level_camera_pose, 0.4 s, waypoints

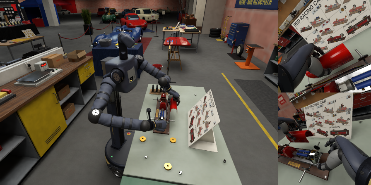R 150 770 899, 15 57 81, 98 -2 -17, 46, tips 15 5 124, 15 88 125, 6 43 74, -10 40 66, -21 39 59. L 274 736 1087, 0 100 -1, -98 0 17, 32, tips 15 -14 124, 15 -77 125, 6 -45 63, -10 -43 56, -22 -42 51. Base. Camera 892, -1 49 87, 100 3 0
R538692475515557581598498483046t500500500i500500500m500500500r500500500l500500500 L569684522500600499402500517032t500500500i500500500m500500500r500500500l500500500 B500500500

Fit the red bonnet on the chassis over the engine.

Ri500501500 L547679514500600499402500518017t501482497i502519497r500501500l501500500
